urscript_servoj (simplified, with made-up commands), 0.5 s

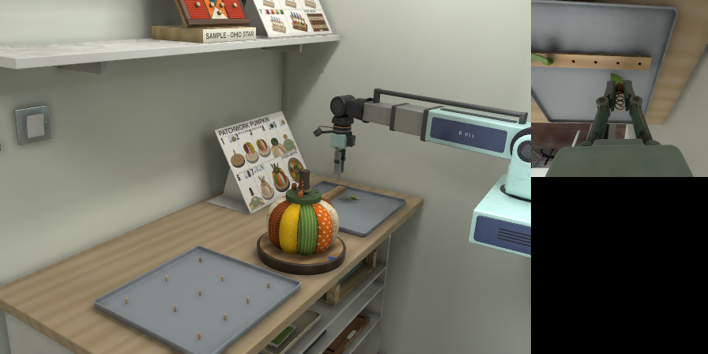R joints 12 90 93 93 0 -90 -17, 683 -140 112, 0 0 -100, 8 -100 1, 13. Torso joints 666. Base. Camera -81 1462 661, 53 -79 -32, -82 -56 2
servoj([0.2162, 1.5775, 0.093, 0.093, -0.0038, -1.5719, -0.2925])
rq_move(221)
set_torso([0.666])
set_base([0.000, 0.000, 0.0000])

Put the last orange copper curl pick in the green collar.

servoj([-0.0144, 1.6559, 0.062, 0.062, 0.0019, -1.6548, 0.7531])
rq_move(255)
